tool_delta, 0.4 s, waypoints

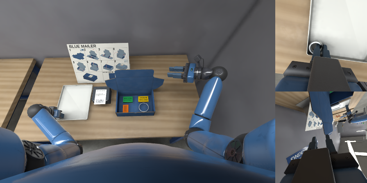R 182 568 435, -88 34 32, -34 0 -94, 32. L -529 855 278, 0 98 20, 100 0 2, 12. Base. Head -2 61. Camera 876, 0 88 48, 100 0 0

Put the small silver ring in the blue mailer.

R500500501 L516554438500500501488 B500500500 E500500
